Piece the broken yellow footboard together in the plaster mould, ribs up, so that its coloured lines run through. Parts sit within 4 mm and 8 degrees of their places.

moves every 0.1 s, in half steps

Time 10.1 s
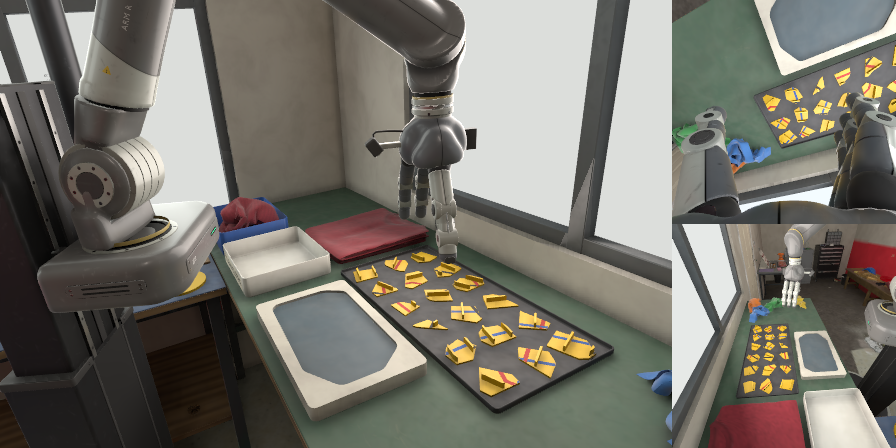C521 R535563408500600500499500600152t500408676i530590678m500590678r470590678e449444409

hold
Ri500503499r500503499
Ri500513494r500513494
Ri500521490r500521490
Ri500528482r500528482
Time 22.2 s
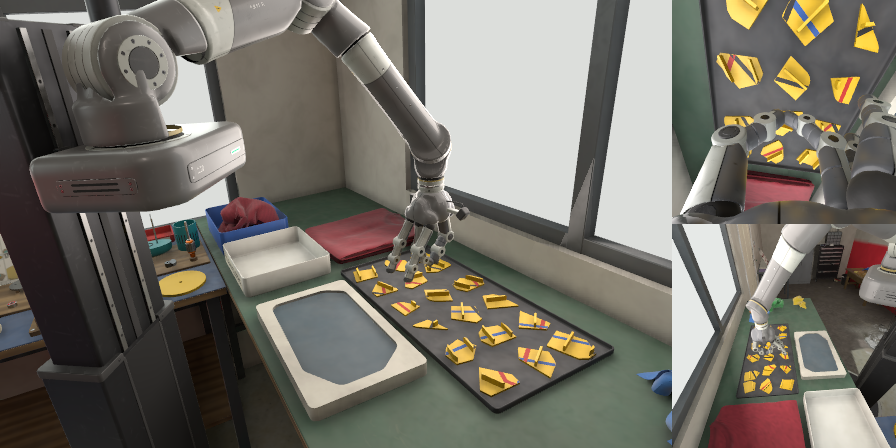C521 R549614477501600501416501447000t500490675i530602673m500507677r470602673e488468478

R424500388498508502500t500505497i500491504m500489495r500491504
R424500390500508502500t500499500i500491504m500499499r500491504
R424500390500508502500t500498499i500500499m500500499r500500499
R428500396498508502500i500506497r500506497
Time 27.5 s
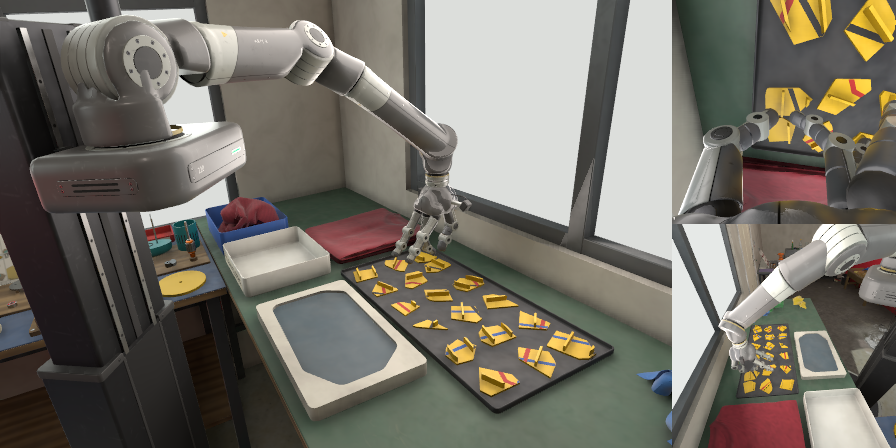C521 R561621509500600500415500447014t500480676i530625657m500518678r470619662e485493485

R500538498
R500542498
R500530500
R500518500
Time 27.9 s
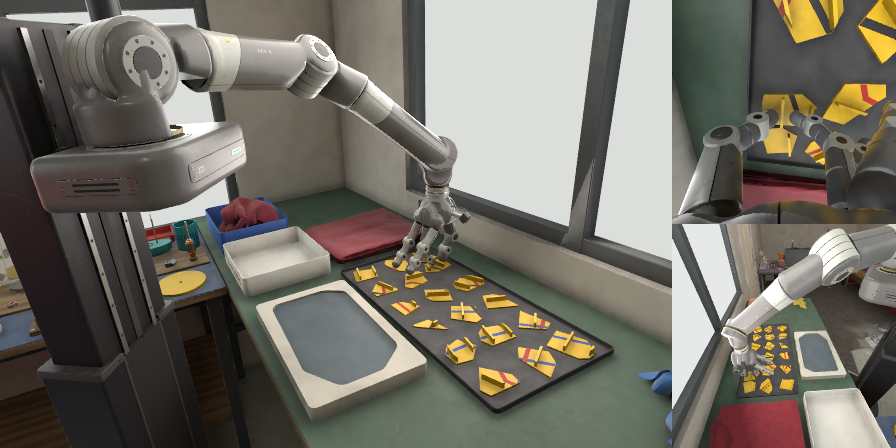C521 R561629509500600500415500447014t500480676i530625657m500518678r470619662e486499484

R500512498
hold
hold
Rt500504500m500495500
R500500500
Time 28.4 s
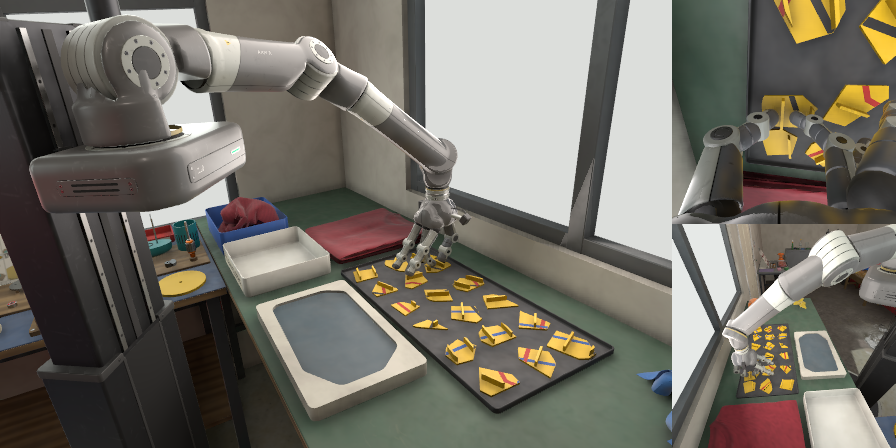C521 R561629509500600500415500447013t500481676i530625657m500518678r470619662e487500483

Rt500504500m500495500
R498502500t500504500m500495500
Rt500504500m500495500
R498502498t500499500m500495500
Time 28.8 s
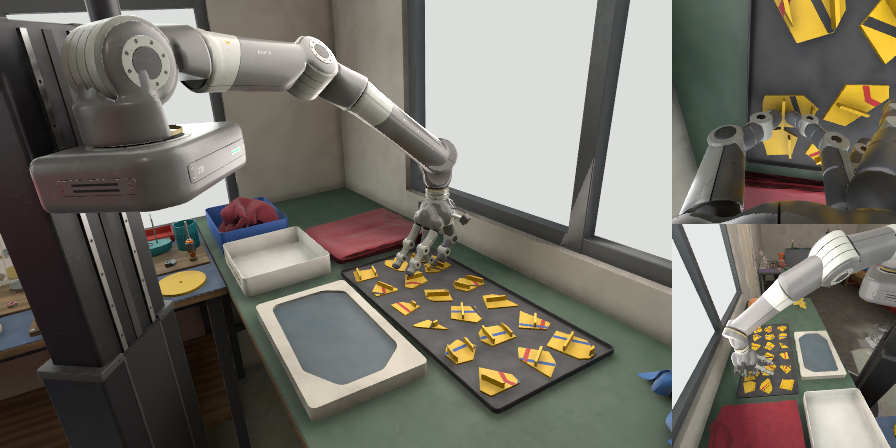C521 R561629509500600500415500447002t500485676i530625657m500511678r470619662e486500483

Rt500502499i500499501m500496498
Rt500509496i500494505m500486493r500503498
Rt500516493i500493506m500478488r500499501
Rt500517492i500493506m500476487r500495504
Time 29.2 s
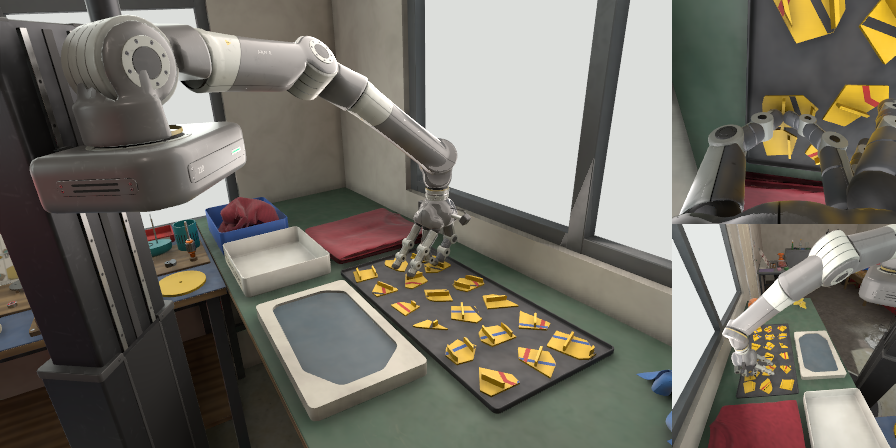C521 R561629509500600500415500447000t500487675i530620661m500508677r470619662e486500483

Ri500492506m500476487r500492506
Ri500492506r500491506
R500498500i500492506r500493505
R500488500i500492505r500493505
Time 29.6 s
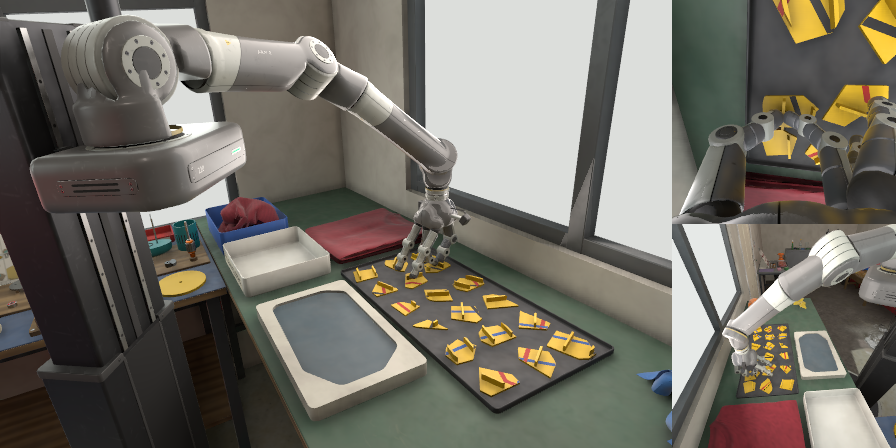C521 R561629509500600500415500447000t500488675i530611668m500508677r470610669e486500483

R500474498i500492505r500492505
R493452490500502500500i500492505r500496503
R485434477i500492505r500499500
R469440448498502500500i500493504r500500499
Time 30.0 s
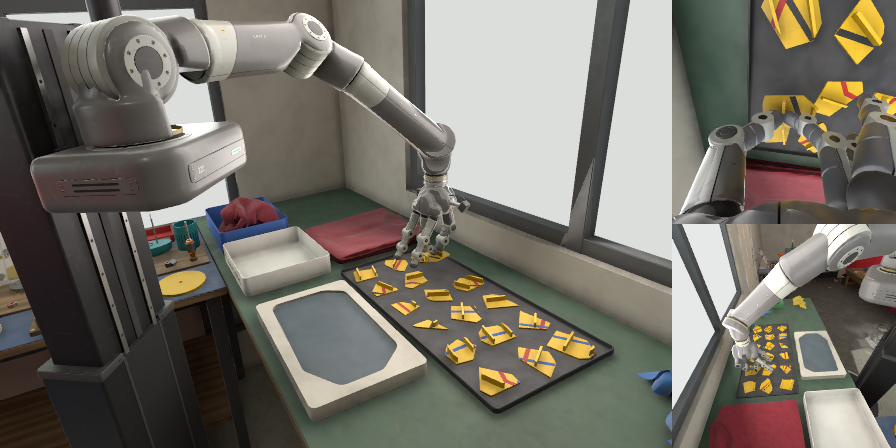C521 R559618505501600501415501448000t500488675i530602674m500508677r470605672e484489485

R454458420498504500500i500496502r500502499
R447478405
R443492401498504502500
R441500397498506502500i500498500
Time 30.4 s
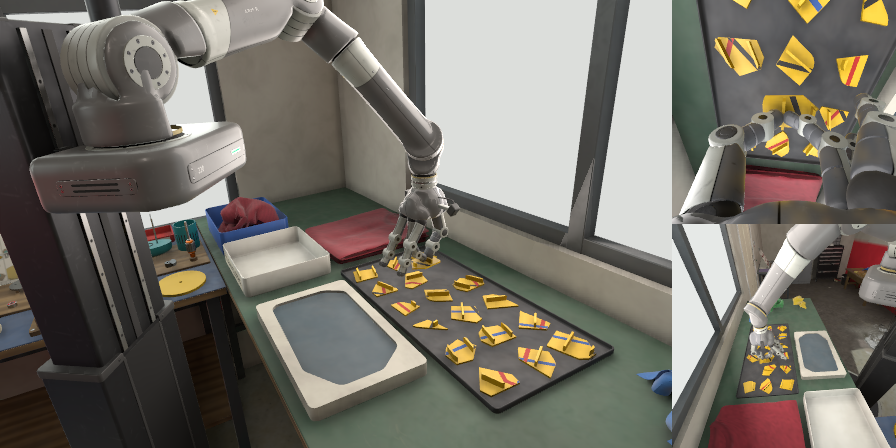C521 R546614484501600500413501451000t500488675i530599675m500508677r470605672e482471484

R441500397e513450473
R441500397500504502500e518452467
R441500397500506502500i500498501e528454456
R441500397498506502500e535456444
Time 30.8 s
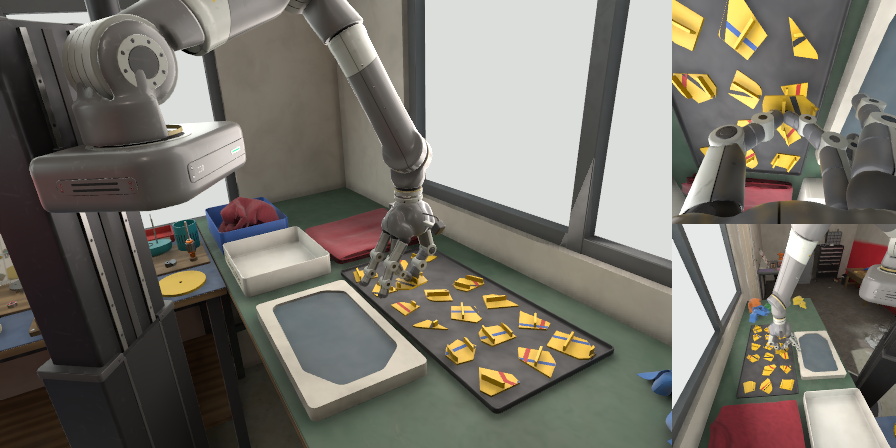C521 R533614461501600501411501454000t500488675i530596676m500508677r470606672e487459476

R441500399498504502500e543458432
R443500403500504502500e548462421
R445500405500504502500
R449500415498504502500e547476409
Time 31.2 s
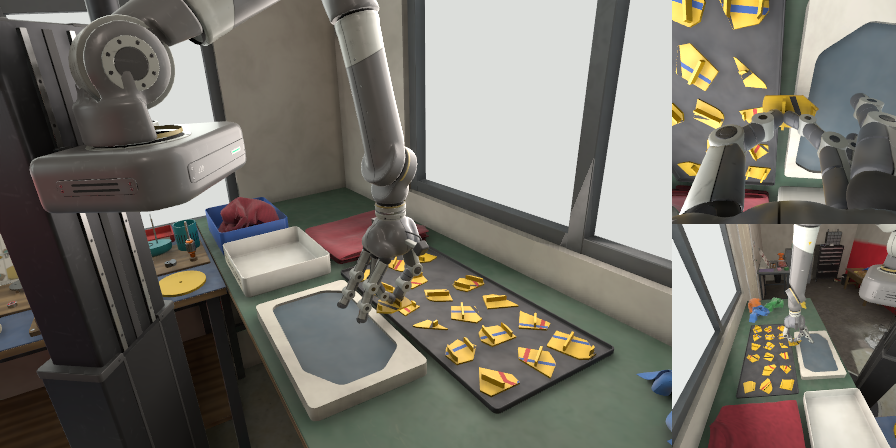C521 R521614440500600500410500457000t500488675i530595676m500508677r470606672e498450457

R456502426e525490449
R458504432500504500500e504510502
R461512438e503528520
R467524444500502500500e511540519
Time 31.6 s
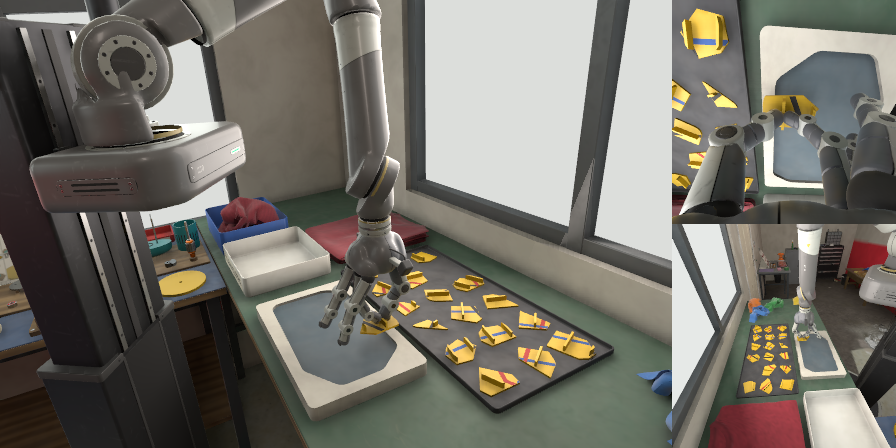C521 R512616425500600500409500459000t500488675i530595676m500508677r470606672e501451453

R478528459
R491518482
R498508496
hold
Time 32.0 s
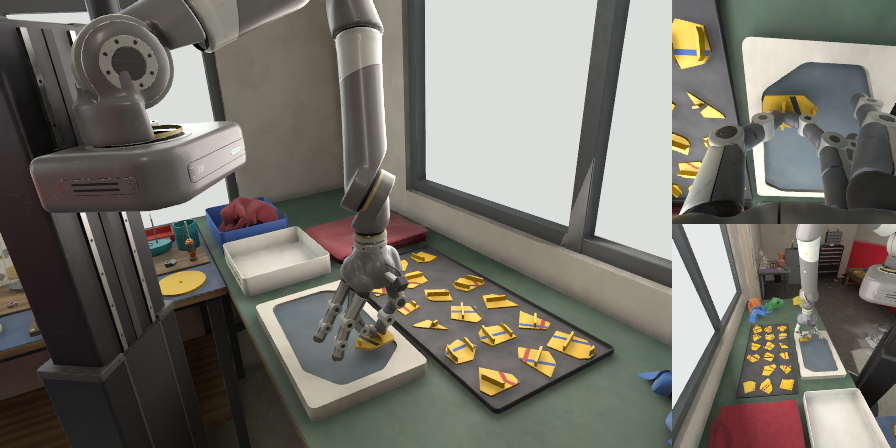C521 R510620422500600500409500459000t500488675i530595676m500508677r470606672e503458455

hold
R500500500
hold
hold
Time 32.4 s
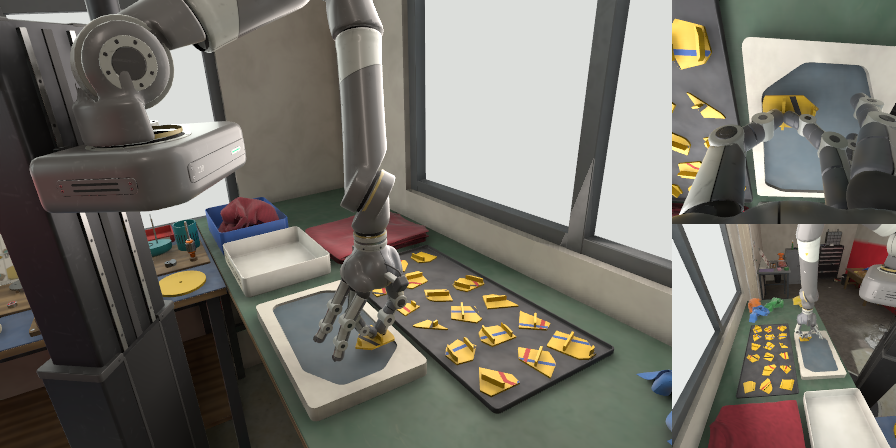C521 R510620422500600500409500459000t500488675i530595676m500508677r470606672e503458455

hold
R500510502
R500518504
R500516504
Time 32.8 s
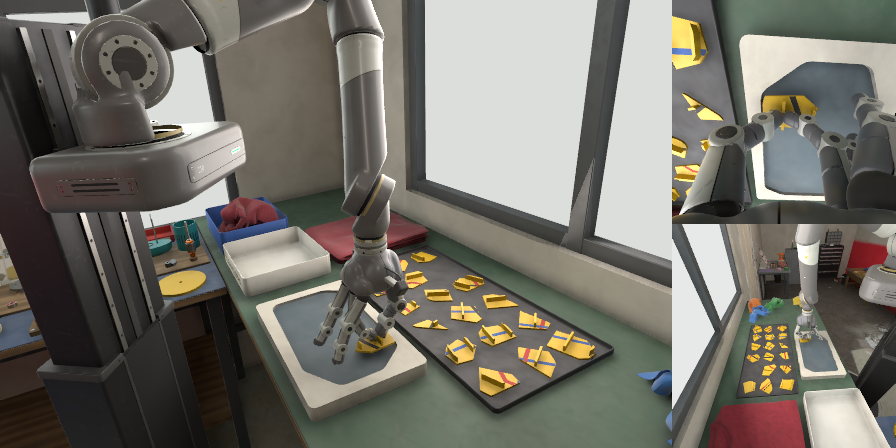C521 R510622422500600500409500459000t500488675i530595676m500508677r470606672e503460456

R502512502
R500510500
R498508500
R502506500
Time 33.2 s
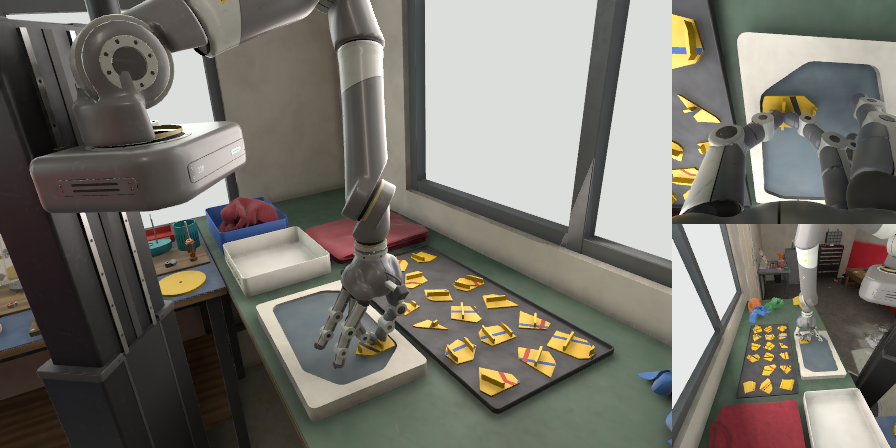C521 R510624422500600500409500459000t500488675i530595676m500508677r470606672e504463457

R504504500
R502502500
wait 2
Rt500508497m500487495r500501499
R500498500t500499500m500499500r500501500
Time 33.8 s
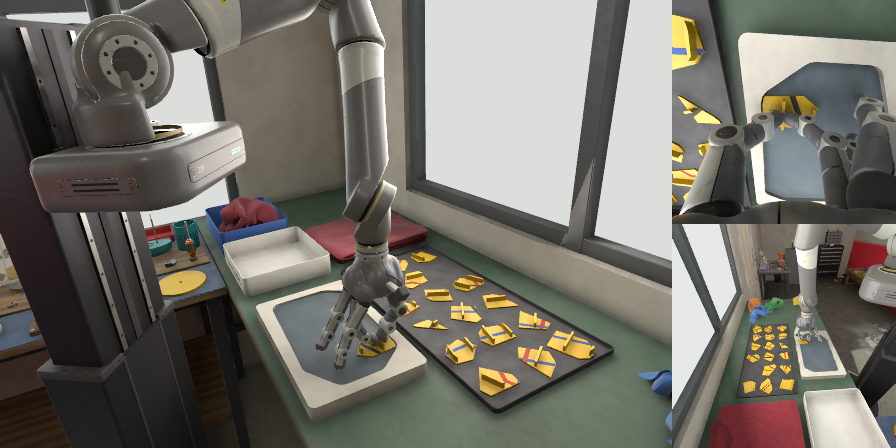C521 R510625422500600500409500459000t500487675i530595676m500508677r470606672e504463457

Rt500498500m500501500
R500496500t500497500m500502500r500502499
R500496500t500497499m500504499
R500494500t500492500i500508496m500509500r500506496
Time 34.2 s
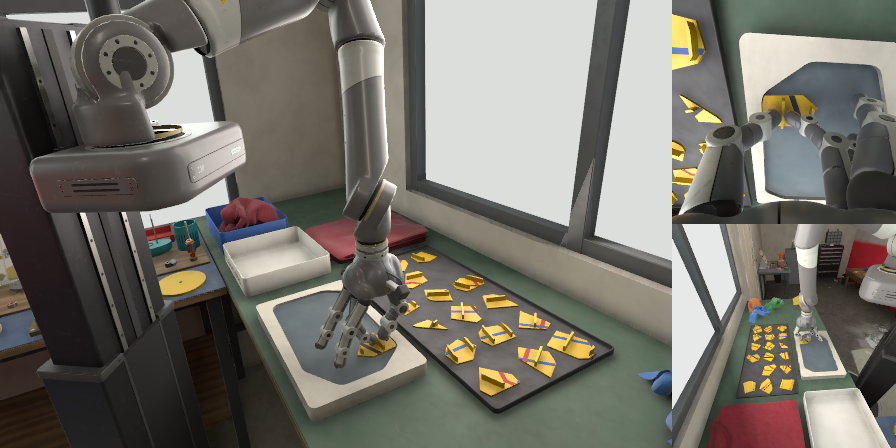C521 R510624422500600500409500459004t500484675i530595676m500512677r470607671e504462456

R500486500i500517491m500509500r500511492
R500476500500498500500t500495501i500517491r500513490
R506466504500486500500i500516490r500512490
R518460509500472500500t500499501i500513490r500509493
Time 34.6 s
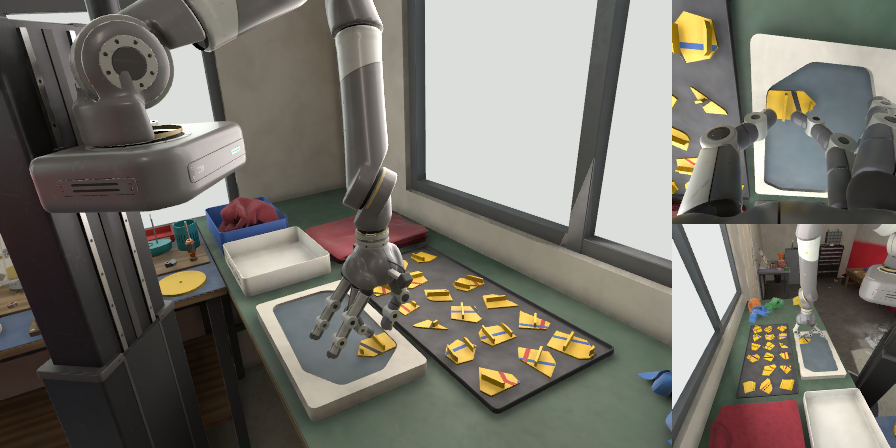C521 R511619423500600500411500455018t500478675i530612667m500519678r470618662e502457455

R531468516500456500500i500510492r500506495
R539482520500442500500i500508493
R545492524500430500500i500505496
R547498526500422500500i500503497
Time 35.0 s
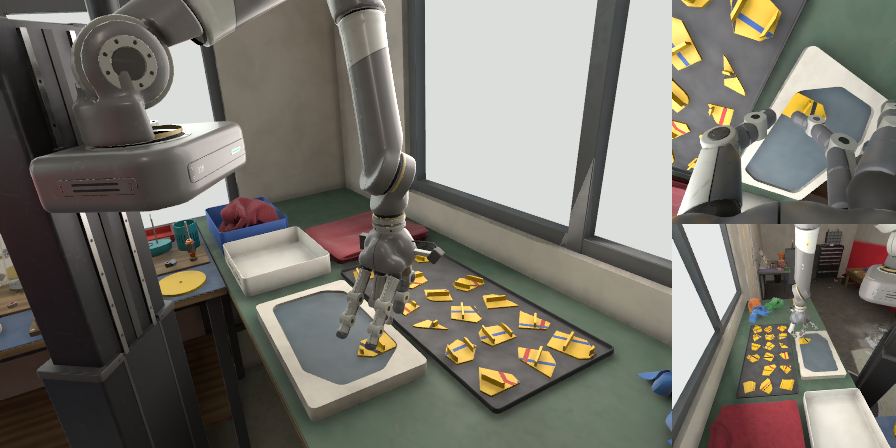C521 R521614428500600500444500417019t500477676i530624658m500520678r470625657e501451453

R547500526500420500500
R547500526500422500500m500501501
R547500526500422500500
R545502526500420500500i500503497
